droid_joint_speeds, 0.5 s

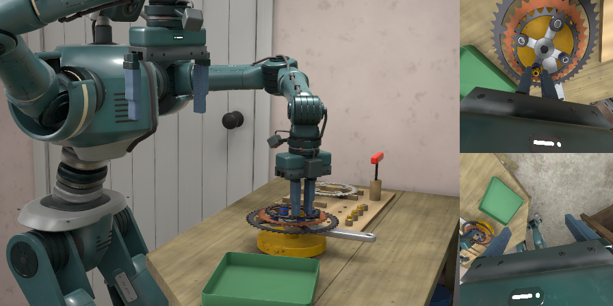R joints 146 57 -128 83 -64 106 -138, 436 -400 1205, -1 1 -100, -39 -92 0, 110. L joints 95 12 -102 76 98 -81 -153, 510 20 949, 0 0 -100, 58 81 0, 20. Torso joints 404. Base. Camera 945 -1261 1339, -42 89 -20, 90 43 1

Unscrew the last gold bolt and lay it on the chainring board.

[0.00, 0.00, 0.00, 0.00, 0.00, 0.00, 0.00, 0.00, 0.00, 0.00, 0.00, 0.00, 0.00, 0.00, -0.03, 1.00, 0.001, 0.000, 0.000, 0.000]
